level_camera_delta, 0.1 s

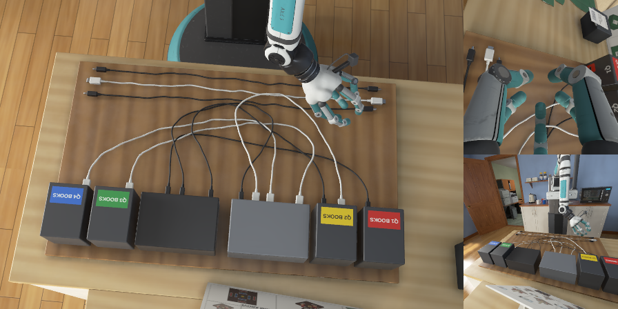R 289 1275 538, 69 64 -35, -62 26 -74, 46, tips 0 -31 147, 29 -10 147, 18 25 147, -19 25 147, -30 -10 147. Base. Camera 1412, 0 95 31, 100 0 0

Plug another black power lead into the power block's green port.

R501504521501481503500t500500500i500500500m500500500r500500500l500500500 B500500500
